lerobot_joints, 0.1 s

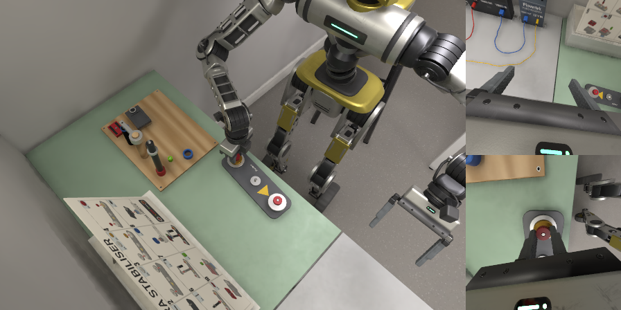R joints 42 28 -62 100 -130 97 145, 403 -107 37, 0 0 -100, -100 -6 0, 26. L joints -22 68 30 128 -119 66 21, 429 383 245, 69 -6 -72, -10 -99 -1, 110. Torso joints 472. Base. Camera 824 224 1004, -38 -31 -87, -64 77 1
{"right_j1.pos": 42.2, "right_j2.pos": 27.7, "right_j3.pos": -61.5, "right_j4.pos": 99.8, "right_j5.pos": -130.5, "right_j6.pos": 97.1, "right_j7.pos": 144.9, "right_grip.pos": 24, "left_j1.pos": -21.6, "left_j2.pos": 68.2, "left_j3.pos": 29.5, "left_j4.pos": 128.0, "left_j5.pos": -118.7, "left_j6.pos": 66.2, "left_j7.pos": 21.3, "left_grip.pos": 100, "t1.pos": 472.2, "forward.pos": 0.0, "left.pos": 0.0, "turn_left.pos": 0.0}

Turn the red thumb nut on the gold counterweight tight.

{"right_j1.pos": 42.3, "right_j2.pos": 27.4, "right_j3.pos": -61.5, "right_j4.pos": 99.5, "right_j5.pos": -130.6, "right_j6.pos": 97.6, "right_j7.pos": 145.8, "right_grip.pos": 35, "left_j1.pos": -21.6, "left_j2.pos": 68.2, "left_j3.pos": 29.5, "left_j4.pos": 128.0, "left_j5.pos": -118.7, "left_j6.pos": 66.2, "left_j7.pos": 21.3, "left_grip.pos": 100, "t1.pos": 472.2, "forward.pos": -0.2, "left.pos": 0.0, "turn_left.pos": 0.0}
